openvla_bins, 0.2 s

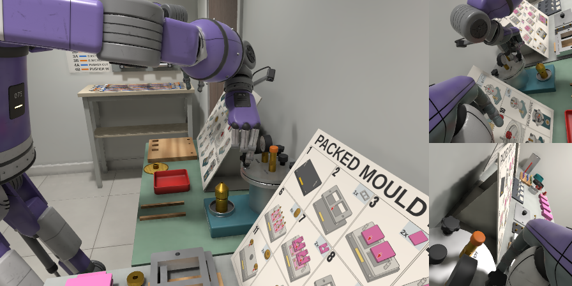R 72 27 634, 0 93 37, 4 37 -93, 9, tips 15 30 124, 15 65 125, 7 43 69, -10 40 61. L -61 -169 859, 1 93 37, -71 -25 66, 21, tips 15 -22 124, 15 -71 125, 6 -44 75, -10 -40 66. Base. Camera 423, 0 -93 -37

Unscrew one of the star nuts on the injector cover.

128 128 128 128 90 114 0 128 128 128 128 128 128 128 128 127 128 129 126 128 128 128 128 128 128 56 128 128 128 128 128 128 128 128 128 128 128 128 128 128 128
